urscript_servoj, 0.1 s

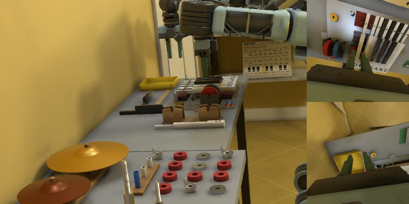R joints 139 38 -104 80 -77 88 -51, 606 -261 105, 0 0 -100, -100 0 0, 32. L joints 135 20 -95 108 -79 86 -92, 437 31 87, 0 1 -100, 1 -100 -1, 17. Torso joints 316. Base. Camera 146 1732 468, 27 -93 -26, -96 -25 -11
servoj([2.4303, 0.6643, -1.8222, 1.3893, -1.3403, 1.5340, -0.8817]) # right
rq_move(182) # right
servoj([2.3609, 0.3421, -1.6535, 1.8913, -1.3858, 1.5049, -1.6008]) # left
rq_move(216) # left
set_torso([0.316])
set_base([0.000, 0.000, 0.0000])

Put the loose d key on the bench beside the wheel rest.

servoj([2.4289, 0.6651, -1.8225, 1.3905, -1.3406, 1.5324, -0.8816]) # right
servoj([2.3595, 0.3233, -1.6758, 1.8835, -1.3949, 1.4770, -1.5944]) # left
